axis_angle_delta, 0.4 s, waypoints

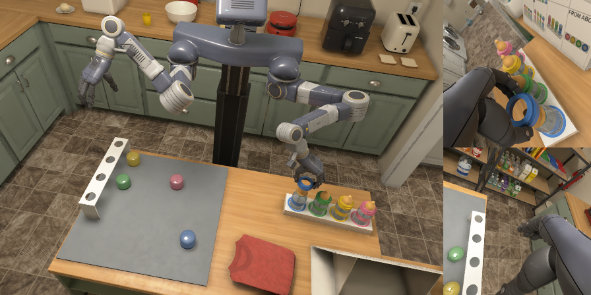R 400 -414 405, 0 0 -100, 91 -42 0, 96, tips 15 -12 123, 21 106 124, 4 106 125, -13 107 122, -28 104 102. L 436 355 184, 0 0 -100, -10 -99 0, 50, tips 15 -13 124, 24 -78 125, 6 -78 125, -10 -42 56, -22 -42 51. Base. Camera 1198 104 1113, -68 -7 -73, -17 98 7

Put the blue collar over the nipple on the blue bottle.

right position: 0.0 0.0 0.0
left position: 0.0 0.3 -3.3; rotation: -0.99 0.11 0.00 6.3; gripper: 3.6; thumb: 0.3 -3.3 -0.8; index: -0.2 1.7 -0.3; middle: 0.0 1.7 -0.4; ring: 0.0 0.1 0.1; little: 0.0 0.0 0.0
base: 0.0 0.0 0.0
